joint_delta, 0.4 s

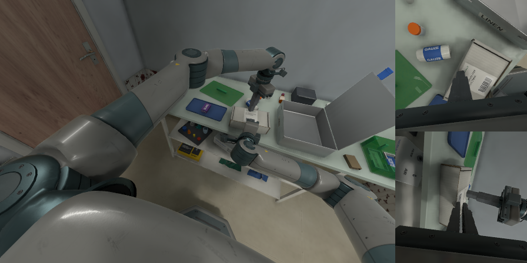R joints 53 20 -83 124 -15 -104 -13, 631 -31 787, 94 -4 -34, 34 5 94, 7. L joints 90 2 -95 52 93 -86 3, 745 -15 779, 0 0 -100, -73 -68 0, 0. Torso joints 548. Base. Camera 124 30 1267, 57 25 -78, 41 -91 0

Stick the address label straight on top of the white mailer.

R480501472494470498523502 L498499499497500501498500 B500500500
